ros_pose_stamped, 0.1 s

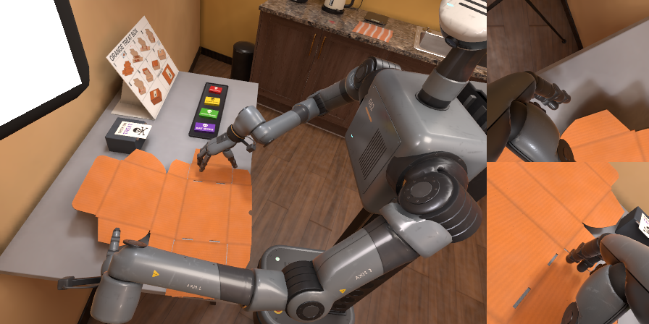R 496 -145 57, -7 0 -100, 98 17 -7, 96, tips 17 -13 122, 29 106 123, 6 107 125, -18 107 121. L 702 233 113, 31 -92 -24, -10 -28 95, 96, tips 17 13 122, 29 -103 125, 6 -107 125, -18 -107 121. Base. Camera 446 526 804, -4 -69 -73, -99 -8 12
right_pose: {position: {x: 0.4961, y: -0.1446, z: 0.0571}, orientation: {x: -0.643, y: -0.765, z: 0.023, w: 0.026}}
right_gripper: {position: 0.0960}
right_thumb: {thumb_x: 0.0171, thumb_y: -0.0133, thumb_z: 0.1216}
right_index: {index_x: 0.0291, index_y: 0.1059, index_z: 0.1234}
right_middle: {middle_x: 0.0056, middle_y: 0.1068, middle_z: 0.1246}
right_ring: {ring_x: -0.0180, ring_y: 0.1069, ring_z: 0.1211}
left_pose: {position: {x: 0.7016, y: 0.2329, z: 0.1132}, orientation: {x: 0.784, y: 0.055, z: 0.157, w: 0.598}}
left_gripper: {position: 0.0960}
left_thumb: {thumb_x: 0.0167, thumb_y: 0.0129, thumb_z: 0.1218}
left_index: {index_x: 0.0287, index_y: -0.1028, index_z: 0.1245}
left_middle: {middle_x: 0.0056, middle_y: -0.1071, middle_z: 0.1247}
left_ring: {ring_x: -0.0180, ring_y: -0.1068, ring_z: 0.1213}
base: {forward: 0.0000, left: 0.0000, turn_left: 0.000}

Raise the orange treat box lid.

right_pose: {position: {x: 0.5144, y: -0.1871, z: 0.0499}, orientation: {x: -0.592, y: -0.806, z: -0.003, w: -0.001}}
right_thumb: {thumb_x: 0.0172, thumb_y: -0.0133, thumb_z: 0.1217}
right_index: {index_x: 0.0295, index_y: 0.1062, index_z: 0.1239}
right_middle: {middle_x: 0.0056, middle_y: 0.1064, middle_z: 0.1245}
right_ring: {ring_x: -0.0184, ring_y: 0.1061, ring_z: 0.1211}
left_pose: {position: {x: 0.7161, y: 0.2309, z: 0.1045}, orientation: {x: 0.775, y: 0.054, z: 0.174, w: 0.605}}
left_thumb: {thumb_x: 0.0168, thumb_y: 0.0131, thumb_z: 0.1219}
left_index: {index_x: 0.0289, index_y: -0.1066, index_z: 0.1230}
left_middle: {middle_x: 0.0056, middle_y: -0.1068, middle_z: 0.1243}
left_ring: {ring_x: -0.0184, ring_y: -0.1070, ring_z: 0.1212}
